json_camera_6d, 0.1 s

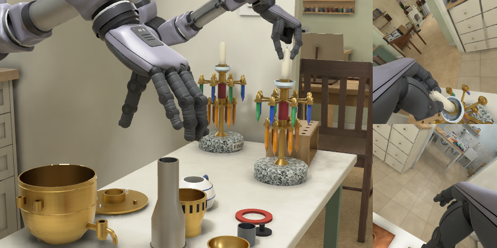R -34 0 791, -1 98 22, 88 11 -45, 96, tips 15 -12 123, 26 105 124, 5 106 125, -16 106 122, -40 102 103. L 271 -189 1567, 1 98 19, -97 6 -24, 11, tips 14 -33 124, 22 -61 125, 5 -59 125, -12 -43 56, -28 -40 51. Base. Camera 506, 1 -98 -22
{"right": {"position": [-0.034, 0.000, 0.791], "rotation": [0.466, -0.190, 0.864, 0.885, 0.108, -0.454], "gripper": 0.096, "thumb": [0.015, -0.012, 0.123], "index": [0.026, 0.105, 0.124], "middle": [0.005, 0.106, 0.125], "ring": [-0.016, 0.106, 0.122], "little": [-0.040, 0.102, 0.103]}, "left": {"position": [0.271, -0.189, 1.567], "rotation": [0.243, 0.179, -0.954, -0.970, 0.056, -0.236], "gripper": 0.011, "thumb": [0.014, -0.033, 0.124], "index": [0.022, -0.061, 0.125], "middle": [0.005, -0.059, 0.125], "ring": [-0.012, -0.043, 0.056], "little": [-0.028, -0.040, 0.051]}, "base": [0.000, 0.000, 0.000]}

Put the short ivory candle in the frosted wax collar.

{"right": {"position": [-0.035, 0.000, 0.791], "rotation": [0.466, -0.190, 0.864, 0.885, 0.108, -0.453], "gripper": 0.096, "thumb": [0.015, -0.012, 0.123], "index": [0.026, 0.105, 0.124], "middle": [0.005, 0.106, 0.125], "ring": [-0.016, 0.106, 0.122], "little": [-0.040, 0.102, 0.103]}, "left": {"position": [0.269, -0.183, 1.568], "rotation": [0.242, 0.180, -0.953, -0.970, 0.051, -0.237], "gripper": 0.000, "thumb": [0.019, -0.064, 0.111], "index": [0.020, -0.041, 0.117], "middle": [0.005, -0.046, 0.119], "ring": [-0.012, -0.043, 0.056], "little": [-0.028, -0.040, 0.050]}, "base": [0.000, 0.000, 0.000]}
